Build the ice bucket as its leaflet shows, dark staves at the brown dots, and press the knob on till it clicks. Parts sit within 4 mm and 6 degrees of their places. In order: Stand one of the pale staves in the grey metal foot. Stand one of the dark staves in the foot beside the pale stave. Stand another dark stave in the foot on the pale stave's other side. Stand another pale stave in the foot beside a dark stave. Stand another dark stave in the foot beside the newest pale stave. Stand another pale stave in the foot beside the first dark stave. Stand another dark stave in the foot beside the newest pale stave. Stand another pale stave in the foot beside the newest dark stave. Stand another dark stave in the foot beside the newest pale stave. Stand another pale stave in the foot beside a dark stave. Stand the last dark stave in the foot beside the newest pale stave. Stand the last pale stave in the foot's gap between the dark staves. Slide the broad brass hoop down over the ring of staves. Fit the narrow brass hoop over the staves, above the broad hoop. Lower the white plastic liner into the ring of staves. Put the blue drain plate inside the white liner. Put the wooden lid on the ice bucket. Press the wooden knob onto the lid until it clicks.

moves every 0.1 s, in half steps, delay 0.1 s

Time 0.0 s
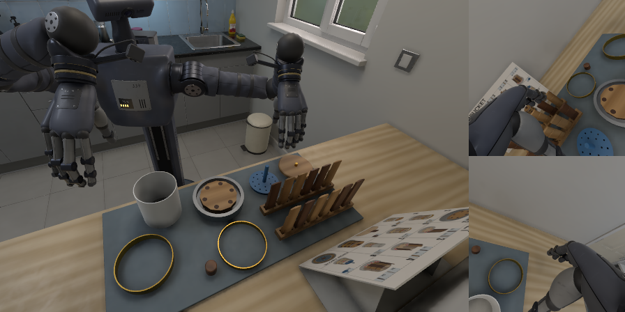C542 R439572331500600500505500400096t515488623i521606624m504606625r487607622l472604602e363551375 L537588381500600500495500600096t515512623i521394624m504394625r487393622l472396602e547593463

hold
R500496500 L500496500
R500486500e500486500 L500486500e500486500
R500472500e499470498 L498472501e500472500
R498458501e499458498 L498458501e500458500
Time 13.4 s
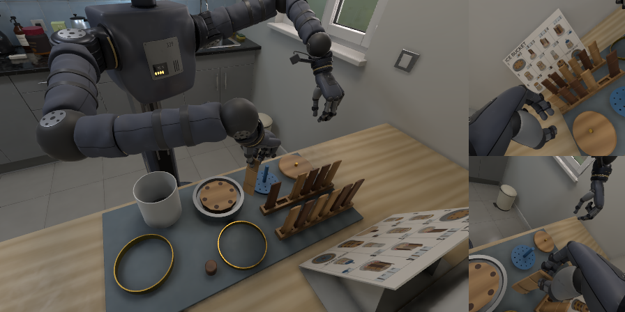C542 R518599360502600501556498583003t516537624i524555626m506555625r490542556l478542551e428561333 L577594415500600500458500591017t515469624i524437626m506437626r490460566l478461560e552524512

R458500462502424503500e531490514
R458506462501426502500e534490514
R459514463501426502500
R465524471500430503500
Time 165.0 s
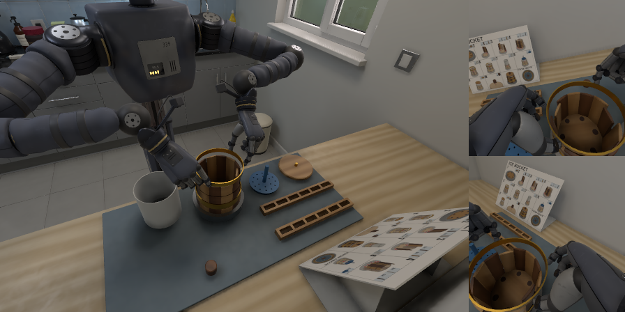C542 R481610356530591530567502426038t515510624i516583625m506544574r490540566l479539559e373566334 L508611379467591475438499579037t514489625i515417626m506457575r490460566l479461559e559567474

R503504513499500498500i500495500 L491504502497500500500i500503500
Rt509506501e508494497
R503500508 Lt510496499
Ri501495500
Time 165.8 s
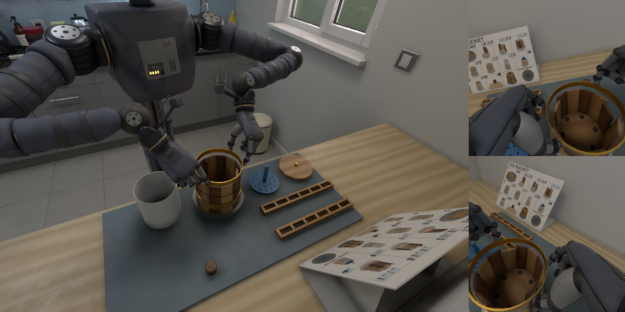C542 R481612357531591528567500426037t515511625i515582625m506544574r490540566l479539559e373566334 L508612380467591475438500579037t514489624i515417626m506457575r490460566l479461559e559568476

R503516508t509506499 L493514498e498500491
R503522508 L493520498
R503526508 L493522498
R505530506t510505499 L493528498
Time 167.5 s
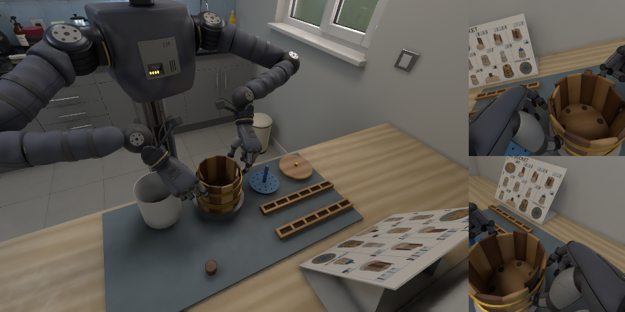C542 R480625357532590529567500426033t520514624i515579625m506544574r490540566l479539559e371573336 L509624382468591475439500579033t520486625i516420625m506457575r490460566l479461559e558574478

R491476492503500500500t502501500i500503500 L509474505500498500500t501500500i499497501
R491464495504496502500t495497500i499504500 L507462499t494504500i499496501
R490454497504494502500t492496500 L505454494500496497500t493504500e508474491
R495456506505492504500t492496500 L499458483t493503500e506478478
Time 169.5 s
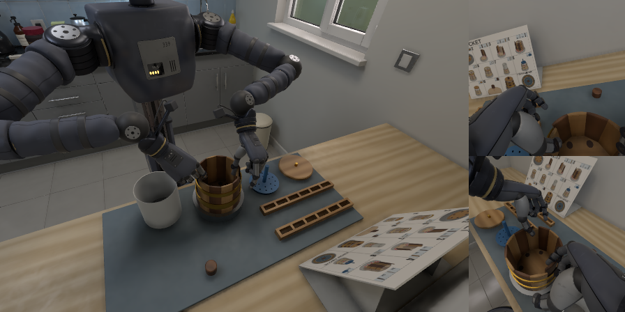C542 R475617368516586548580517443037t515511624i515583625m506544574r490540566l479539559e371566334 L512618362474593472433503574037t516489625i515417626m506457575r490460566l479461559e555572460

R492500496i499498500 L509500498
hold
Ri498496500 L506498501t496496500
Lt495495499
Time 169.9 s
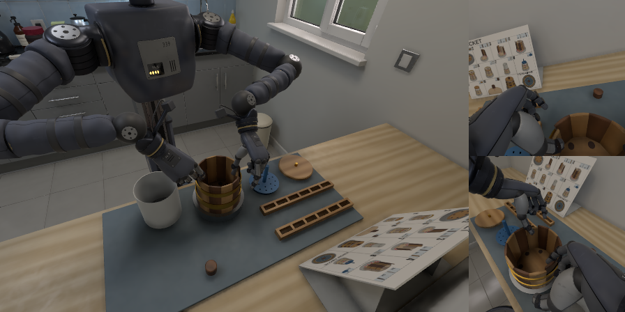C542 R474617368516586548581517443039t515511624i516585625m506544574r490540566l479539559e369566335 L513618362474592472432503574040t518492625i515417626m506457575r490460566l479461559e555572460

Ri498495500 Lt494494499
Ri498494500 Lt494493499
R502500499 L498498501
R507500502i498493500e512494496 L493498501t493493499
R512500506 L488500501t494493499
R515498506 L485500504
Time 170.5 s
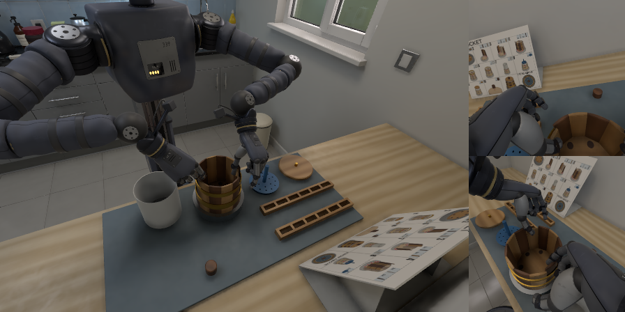C542 R475617368515586548581517443037t515511624i515583626m506544574r490540566l479539559e370565334 L512618362474593472432503573037t515489624i515417626m506457575r490460566l479461559e555572460

R518494501502502499500 L485498504495500496500
R522490493502504499500t500501500i501496500 L490494503487500493500t501501501
R529486485502506499500t500509500i501489500 L494494505483502491500t503504501
R537484479500510497500t500511500i501487500 L496494505481502489500e500510513
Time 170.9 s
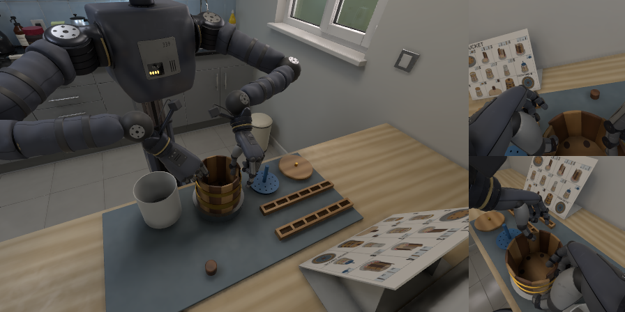C542 R479616368516586549580518442035t515511624i514578626m506544574r490540566l479539559e374566333 L510618363477592468432509573032t511485623i515418626m506457575r490460566l479461559e555574460

R542484475502514496500t500511500i500488500 L496496505483500491500t502503501
R545484473502516496500t500511500 L495496504483500491500t501501500
R544486471502520496500t500507500i500498500 L497496502488500491500
R542490470502524493500t500503499i501494498r500500499l500500499 L498498501495500496500t501500500
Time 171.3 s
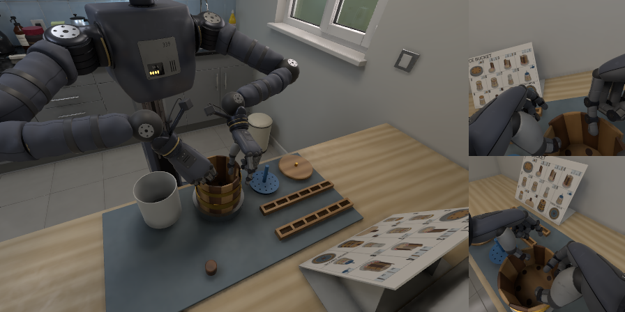C542 R488612363523585548574517435016t515523625i515564626m506544574r490540566l479539559e381566332 L509616363483588456434523571037t514489625i515417626m506457575r490460566l479461559e555576463

R540498469502526493500t500503500i500499500r499500500l500499500
R535508470502528493500t500502499i500497499l500499500
R528516478502524493500t501506499i501495499m500500498r500500498l500500499
R521520484501518494500t500499500i500501500m500500501r501500500l500501500e512516503
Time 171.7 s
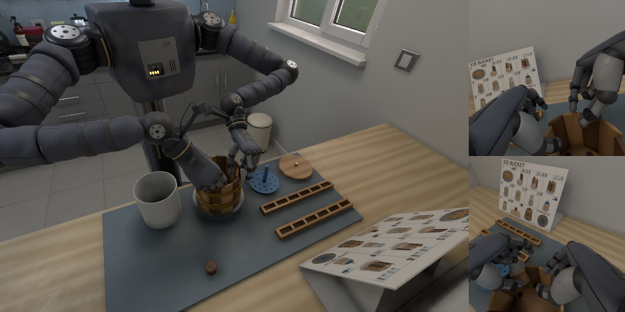C542 R497612356535583544562515423009t515528624i515562625m506544574r490540566l479539559e386569333 L509616363485587454434526571037t515489625i515417626m506457575r490460566l479461559e554577463

R511524491499510496500t500503500i500498500m500499500
R505526496t499499501i499505501m500500501r500500501
R500526500t500501501
R498520501
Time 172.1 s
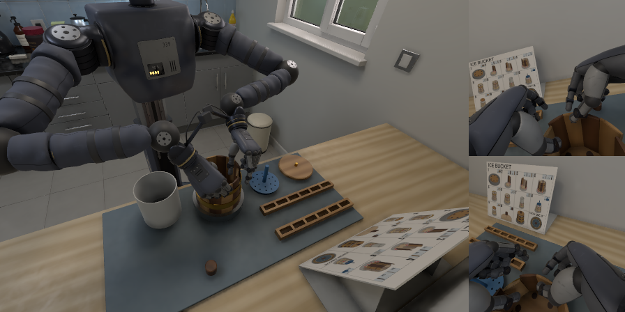C542 R500617354541581541555514418006t515531624i516560625m506543574r491540566l478540559e388573333 L509616363485587454434526571037t515489625i515417626m506457575r490460566l479461559e554577463

R498514501i500501500
hold
hold
Rt500503499i500499500
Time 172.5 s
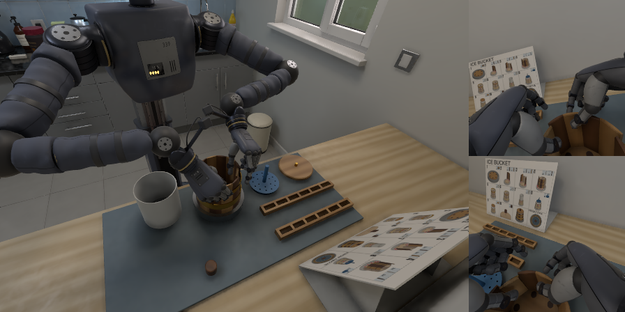C542 R500620354541581541555514418007t515531625i516563625m506544574r490540566l478540559e388574334 L509616363485587454434526571037t515489625i515417626m506457575r490460566l479461559e554577463

Rt500506499i500496500
Rt500506500
Ri500496500
Rt500503500i501496500
Rt500505500i501496500
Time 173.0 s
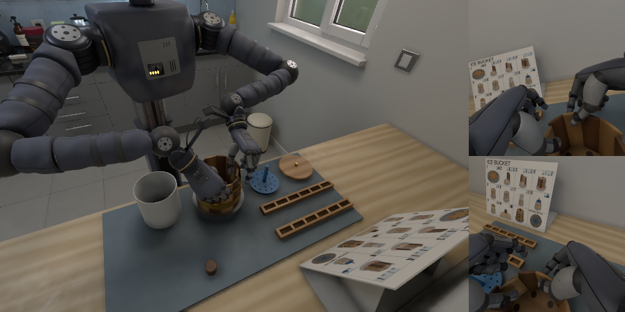C542 R500620354541581541555514418000t515536625i516558625m506544574r490540566l478540559e388574334 L509616363485587454434526571037t515489625i515417626m506457575r490460566l479461559e554577463

Ri501495500
Rt500503499i500497499
Rt501507497i501493497m500500497r500501498l501500498
Rt501509496i501492496r500500497
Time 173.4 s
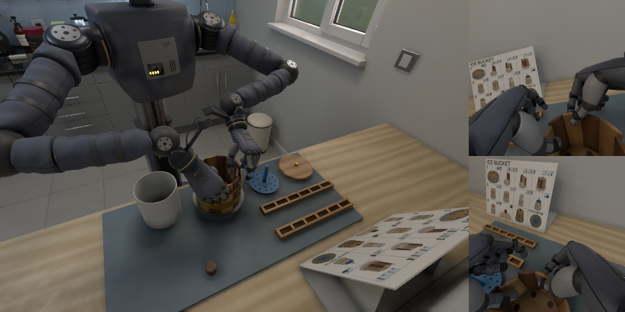C542 R500620354541581541555513418000t515538625i516557626m506544574r490540566l478540559e388574334 L509616363485587454434526571037t515489625i515417626m506457575r490460566l479461559e554577463

Rt501510497i502491497m500500497l501500497
R500498500m500500497r500500497
R500496500i501491498m500500497r500500497l500500498
R500494500m500500497r500500497l500500498
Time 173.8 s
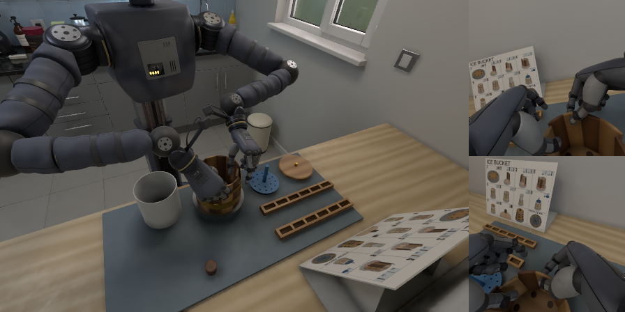C542 R500620354541581541555514418000t515539624i517557625m506544570r490540562l479540556e388574334 L509616363485587454434526571037t515489625i515417626m506457575r490460566l479461559e554577463

R500492500
Rm500500497r500501497l500501498
hold
Rm500500497r500501498l500501498
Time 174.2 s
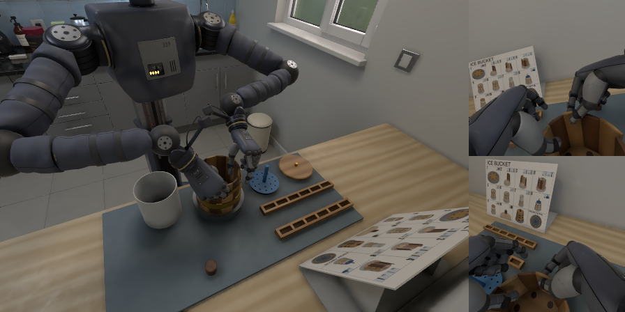C542 R500619354541581541555513418000t515538625i516556626m506544567r490540559l479540554e388574334 L509616363485587454434526571037t515489625i515417626m506457575r490460566l479461559e554577463

hold
Rm500501497r499501498l500501498
hold
L491494505
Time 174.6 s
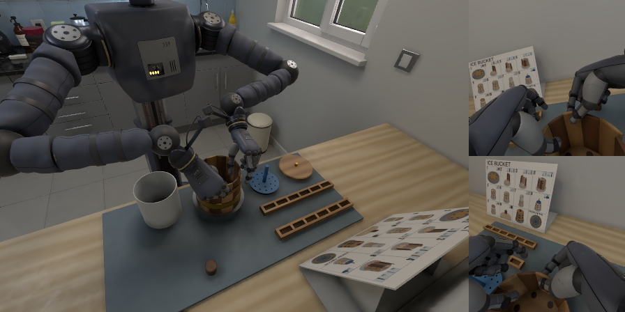C542 R500619354541581541555513418000t515538625i516556626m506545564r490541557l478541552e388574334 L509616363485587454434526571037t515489625i515417626m506457575r490460566l479461559e554577463

Rr500502499 L479486509501500502500
L464480515502498503500
L453476521504496502500e491500472
L446480524504496502500e489502466
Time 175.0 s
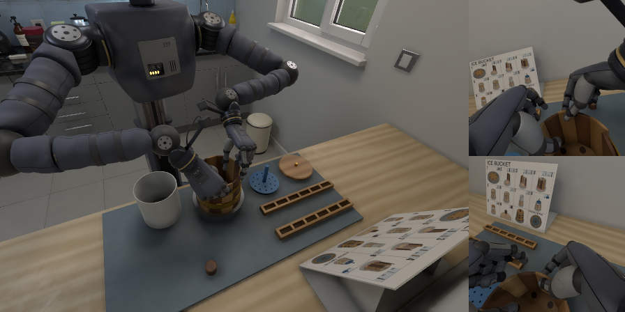C542 R500619354541581541555513418000t515538625i516556626m506545563r490543556l478542551e388574334 L504613366484588455433524570037t515489625i515417626m506457575r490460566l479461559e554577462

L442486527502496503500e485506464
L442492527504494505500
L442496527505494504500
L443502524505496504500
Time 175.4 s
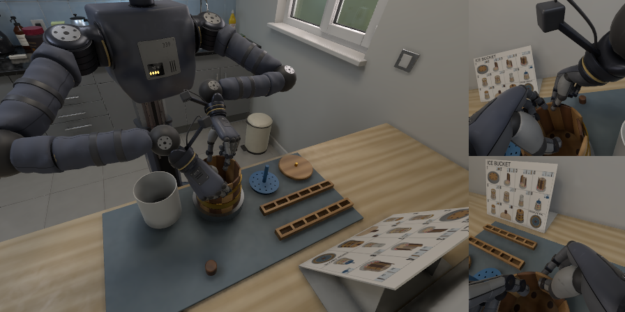C542 R500619354541581541555513418000t515538625i516556626m506545563r490543556l478542551e388574334 L491610371483588456430520568037t515489625i515417626m506457575r490460566l479461559e551579454

L445512520505496504500
L456520509504494505500e470522468
L469526499504496505500
L484530492502498503500
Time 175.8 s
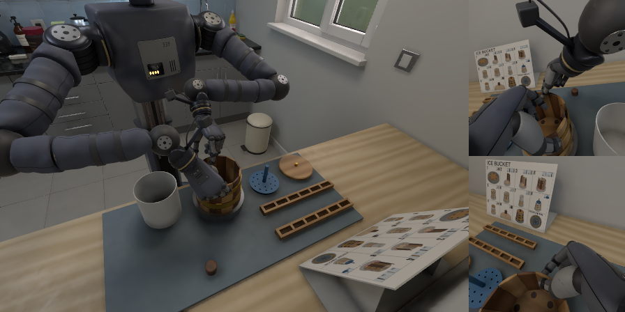C542 R500619354541581541555513418000t515538625i516556626m506545563r490543556l478542551e388574334 L481613374482589459427516566037t515489625i515418626m506457575r490460566l479461559e544585446

L493530488502498503500
L496524488
L493514491
L488506494
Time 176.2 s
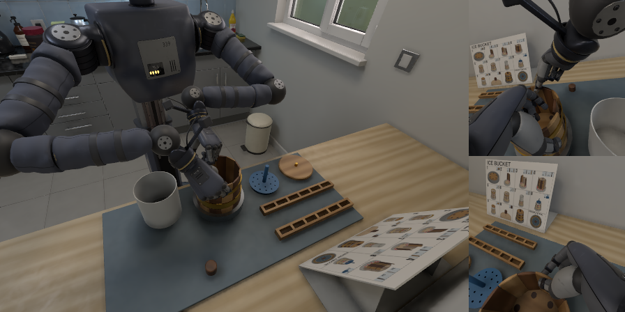C542 R500619354541581541555514418000t515538625i516556626m506545563r490543556l478542551e388574334 L479619372481590460426514566037t515489625i515417626m506457575r490460566l479461559e541588445

L486504495
L489502496
L491500495
L490498497
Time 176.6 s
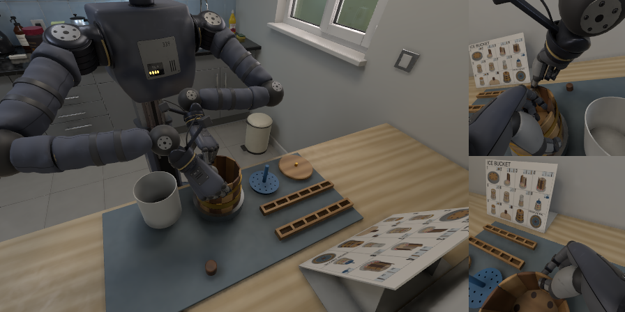C542 R500619354541581541555513418000t515538625i516556626m506545563r490543556l478542551e388574334 L477620371481590460426514566037t515489625i515417626m506457575r490460566l479461559e539589443

L490498497e495496486
hold
hold
L500500500
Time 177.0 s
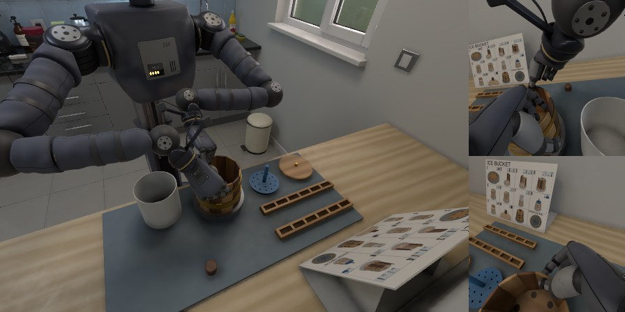C542 R500619354541581541555513418000t515538625i516556626m506545563r490543556l478542551e388574334 L475620370481590460426514566037t515489625i515417626m506457575r490460566l479461559e538589441

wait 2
R500500500 L502494503
R500502500 L506488505
R500504500 L509476505
R498504501t502508497i501492497 L511468504
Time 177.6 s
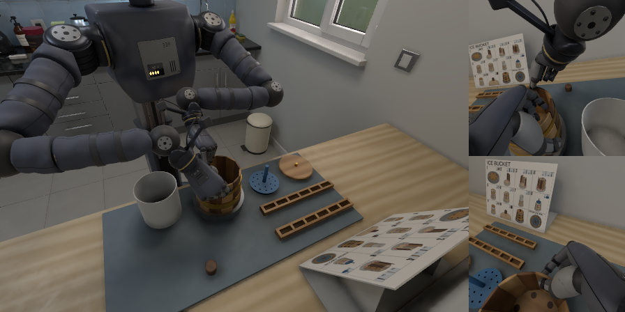C542 R500619354541581541555513418000t515538625i516556626m506545563r490543556l478542551e388574334 L476619371481590460426514566037t515489625i515417626m506457575r490460566l479461559e539588441

R498502501t501504499i501496499 L507474502
Rt500499500i500501500
R500500500t500498500i500502500
Rt500497500i500503500
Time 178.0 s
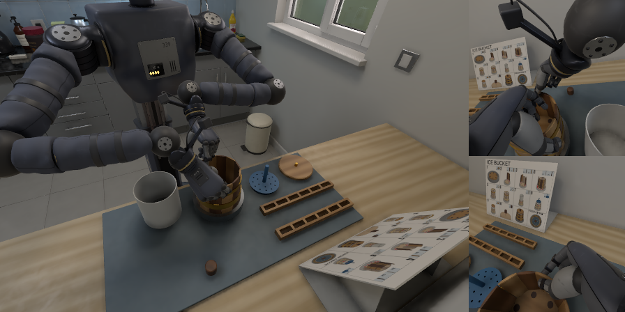C542 R500620354542581541555513418000t515537625i516556626m506545563r490543556l478542551e388575334 L477614371481590460426514566037t515489625i515417626m506457575r490460566l479461559e540587441

Rt500496500i499504500
Rt500494500i499506500m500500502r500499502l500499501
Rm500499507r500498506l500499503
Rt500497500m500499505r500499504l500499503
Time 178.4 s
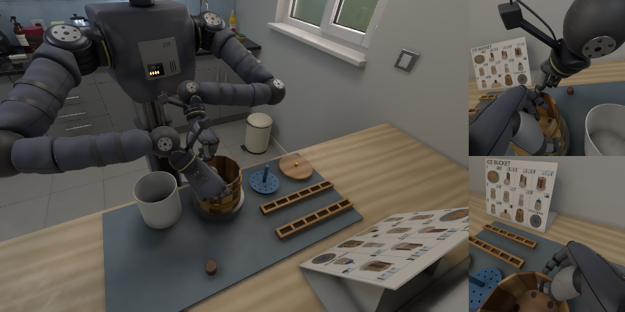C542 R500620354541581541555514418005t515533625i516561626m506545563r490543556l478542551e388575334 L477614371481590460426514566037t515489625i515417626m506457575r490460566l479461559e540587441

Rm500497505r500497504l501498506
Rm500499504r500498504l501499503 L500498500
Rm500499504l500500503 L504490502
Rl500500502 L509478505
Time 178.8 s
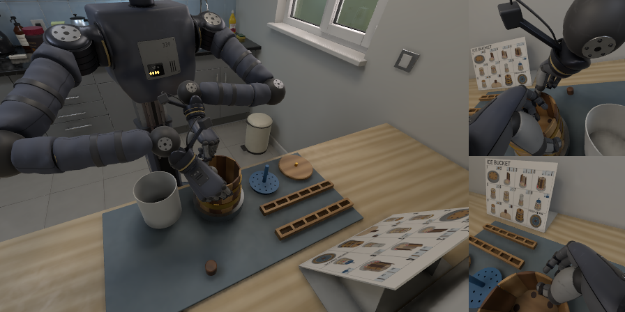C542 R500620354541581541555513418008t515530625i515564626m507542570r490540562l479539557e388575334 L477614371481590460426514566037t515489625i515417626m506457575r490460566l479461559e540587441

R500484500m500500502r500500502 L526476510502500499500e521478514
R500462500t500501500m500501502 L545480516503502498500e536472533
R498458501498496501500r500501501l501500501 L568488523511510494500e554460560
R492468503497486502500r500501501 L590494529521522488500e562446581
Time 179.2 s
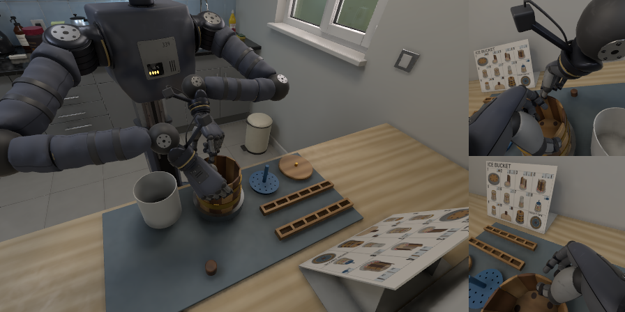C542 R500616353542581541555513418008t515530625i515564626m507542573r490539565l478539559e388573333 L482610373482590461426514566037t515489625i515418626m506457575r490460566l479461559e544583445

R480476503492470506500 L603500532528528484500e564434592
R463484501487452510500 L607504531529530482500
R450488501483440508500 L604518530528532481500
R443490501481434508500 L600532528526532478500
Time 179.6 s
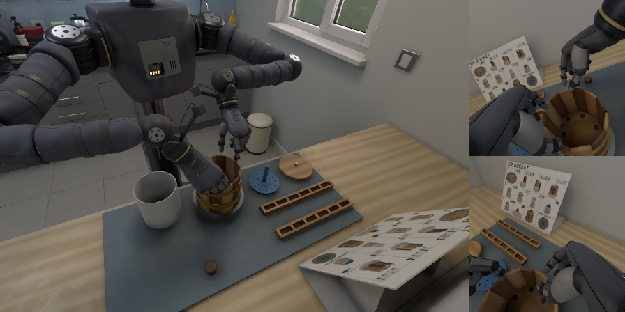C542 R497611354532584543567512427008t515531625i515564626m507543574r490540566l479539559e385566332 L501610379486597478439509579037t515489625i515417626m506457575r490460566l479461559e557570463

R438492505479430506500 L596546526521528481500
R439494507478428502500 L594552526515520486500
R439496507477428500500e467482503 L582552525508512491500e504492555
R438496508478428497500 L567542521
